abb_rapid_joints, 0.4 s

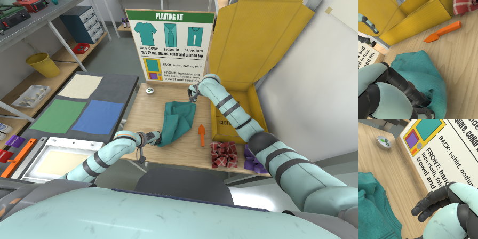R joints 46 12 -34 78 48 -80 39, 557 -7 933, 2 2 -100, 87 49 3, 36, tips 13 15 105, 18 64 106, 4 64 105. L joints -5 38 -31 130 43 -69 26, 304 148 863, 5 -4 -100, -78 62 -7, 0, tips 13 -29 105, 17 -42 105, 3 -41 105. Torso joints 337. Base. Head 7 55. Camera 84 9 1453, 53 7 -85, 12 -99 0
T_ROB_R: MoveAbsJ [45.7,12.0,-33.7,78.1,47.8,-79.9,38.6], vmax, fine, tool0;
T_ROB_R: g_MoveTo 36.3;
T_ROB_R: Set_thumb [12.6,15.1,104.6];
T_ROB_R: Set_index [17.6,63.7,105.7];
T_ROB_R: Set_middle [3.7,64.2,105.2];
T_ROB_L: MoveAbsJ [-4.9,38.4,-31.0,129.5,42.8,-69.2,25.9], vmax, fine, tool0;
T_ROB_L: g_MoveTo 0.0;
T_ROB_L: Set_thumb [13.3,-28.8,105.2];
T_ROB_L: Set_index [17.4,-41.8,105.4];
T_ROB_L: Set_middle [2.7,-41.0,105.4];
Set_torso [337.0];
Set_base [0.0,0.0,0.0];
Set_head [6.7,55.4];

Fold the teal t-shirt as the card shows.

T_ROB_R: MoveAbsJ [48.0,12.9,-40.0,78.4,53.4,-77.2,35.2], vmax, fine, tool0;
T_ROB_R: g_MoveTo 35.9;
T_ROB_R: Set_thumb [12.5,15.3,104.6];
T_ROB_R: Set_index [17.6,63.4,105.7];
T_ROB_R: Set_middle [3.7,64.1,105.2];
T_ROB_L: MoveAbsJ [-3.1,39.1,-30.0,131.6,45.5,-73.5,28.4], vmax, fine, tool0;
T_ROB_L: Set_thumb [14.4,-45.5,99.3];
T_ROB_L: Set_index [16.4,-30.3,100.9];
T_ROB_L: Set_middle [3.4,-36.6,103.1];
Set_base [-0.1,-0.1,0.0];
